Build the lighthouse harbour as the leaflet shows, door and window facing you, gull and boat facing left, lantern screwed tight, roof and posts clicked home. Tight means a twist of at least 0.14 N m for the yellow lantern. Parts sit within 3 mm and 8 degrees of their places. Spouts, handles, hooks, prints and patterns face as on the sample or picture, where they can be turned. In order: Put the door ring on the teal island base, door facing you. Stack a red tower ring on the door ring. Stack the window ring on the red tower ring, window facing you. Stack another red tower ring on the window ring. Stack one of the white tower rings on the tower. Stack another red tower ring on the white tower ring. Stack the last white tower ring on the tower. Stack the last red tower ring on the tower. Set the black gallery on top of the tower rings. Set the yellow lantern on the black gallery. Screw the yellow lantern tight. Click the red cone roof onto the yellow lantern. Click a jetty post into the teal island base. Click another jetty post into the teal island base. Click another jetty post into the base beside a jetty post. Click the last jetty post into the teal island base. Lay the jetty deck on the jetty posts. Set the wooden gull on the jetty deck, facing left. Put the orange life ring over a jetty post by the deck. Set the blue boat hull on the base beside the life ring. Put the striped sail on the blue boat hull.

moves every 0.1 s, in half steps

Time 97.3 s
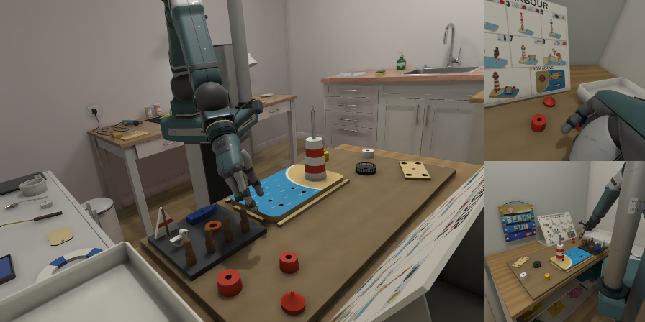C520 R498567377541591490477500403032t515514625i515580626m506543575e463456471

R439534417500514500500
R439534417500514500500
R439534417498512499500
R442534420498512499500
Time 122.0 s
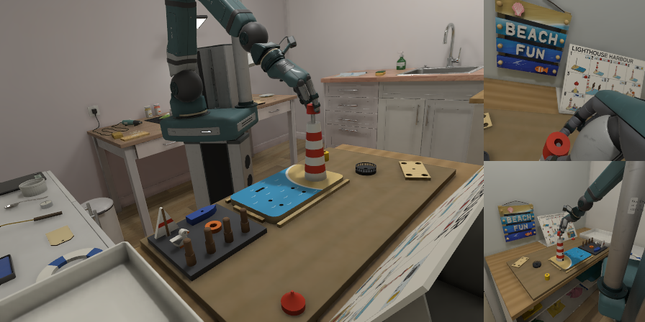C520 R540536437541591510524500403014t515527624i516568625m506545563e460438510

R500538500
R500522500
R500508500t501506499i500494499
Rt500501500i500501500
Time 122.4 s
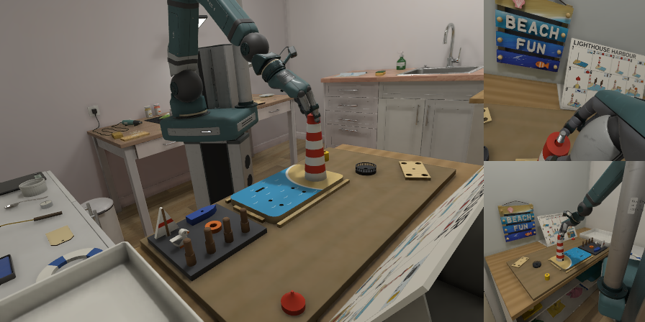C520 R540542437541591510524500403015t515527624i515568625m506545563e463439507

Rt500498500i500502500
Rt500496500i501504500
Rt500496500i500504500
Ri500502500
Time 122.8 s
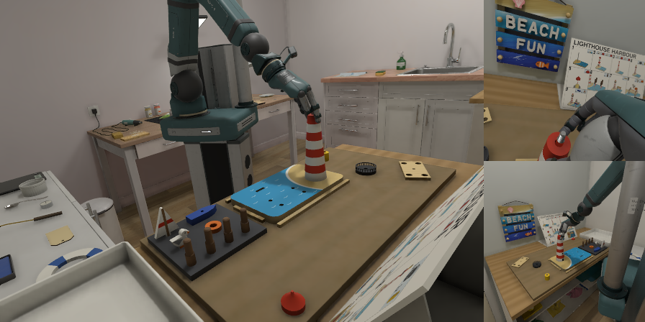C520 R540542437541591510524500403020t515523624i516572625m506545563e463439507

Rt500497500i500502500m500499505
Rt500497500m500498507
Rm500498507
Rm500500506
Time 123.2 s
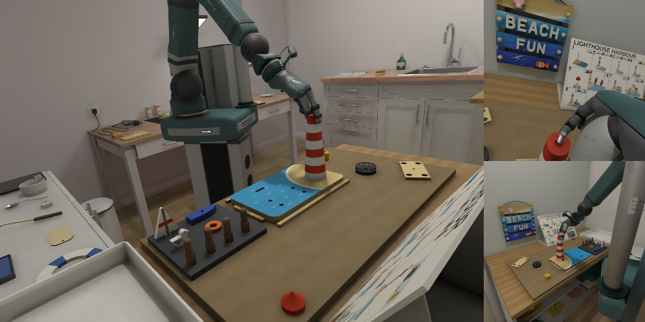C520 R540542437541591510524500403023t515520624i516574625m506542569e463439507

Rm500501504
Rm500501503
Ri499501500
hold
hold
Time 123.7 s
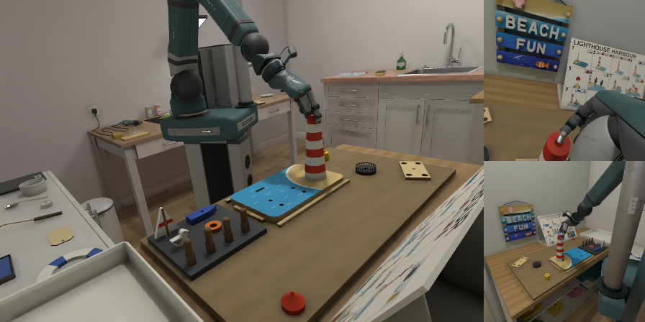C520 R540542437541591510524500403025t515519624i515574625m506543574e463439507

R509482504500498500500
R525466507500496500500t500494500i500506500
R554474516500490500500t500486500i500513500
R579496525500484500500
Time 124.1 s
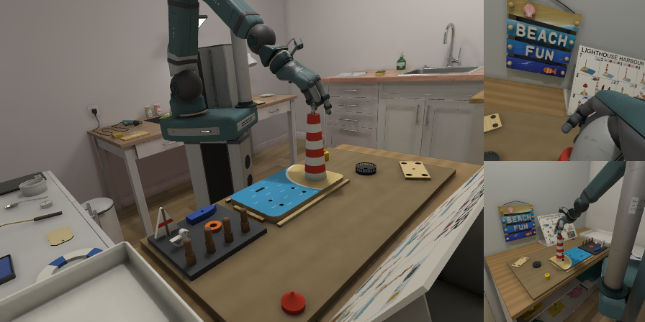C520 R549538439540591512530500404038t515511625i515584625m506543574e463439508

R581526535500482500500
R568552544500484500500
R551570548501486498500
R539582540501490498500
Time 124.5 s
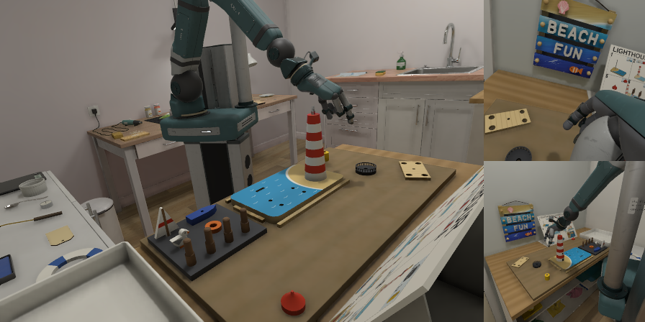C520 R562550448539591517540500408045t515505624i515587625m506543574e474442503

R536590523500492500500
R539592507500494500500
R539590492
R537586482
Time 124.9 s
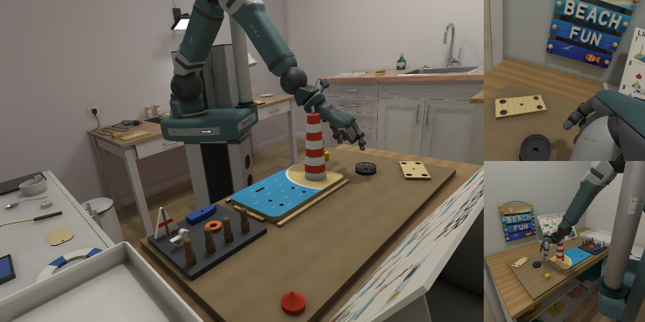C520 R569567449538591519543500410045t515505624i515587625m506543574e489452495

R531572481
R522552486
R510526492
R502508496
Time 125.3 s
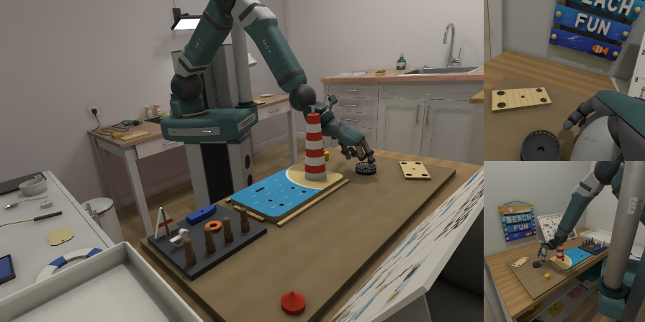C520 R574579446538591519543500410045t515505624i515587625m506543574e497460489

hold
hold
R515510507500496500500
R529524513500494500500
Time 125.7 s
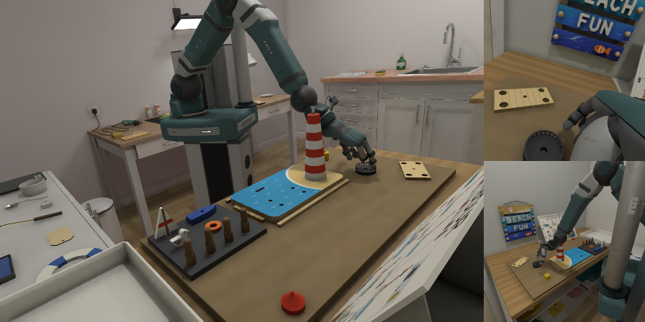C520 R575580446538591519544500410045t515505624i515587625m506543574e498461489

R526532510
R514530504500498500500
R504518502
hold
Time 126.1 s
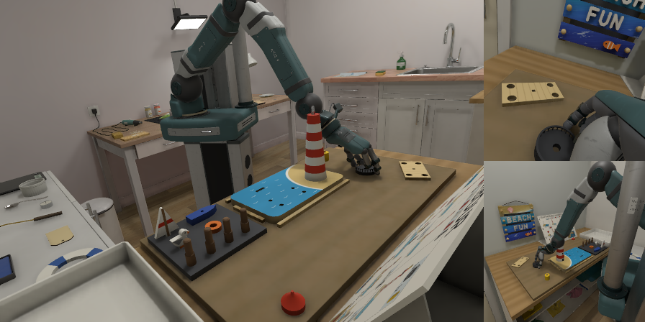C520 R579586447537591520546500411045t515505624i515587625m506543574e502466488

hold
Rt500505500i500494500
hold
Rt500505500i500494500
Rt500504500i500494500
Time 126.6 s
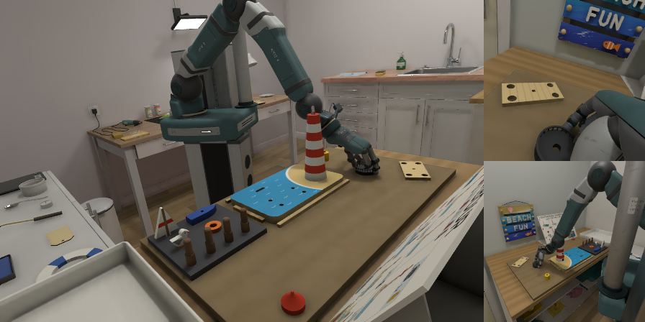C520 R579586447537591520546500411038t515510624i515582625m506543574e502466488

Rt500504500i500495500
Rt500504500i500499500
Ri501496500
Rt501508499i501491499m500500497
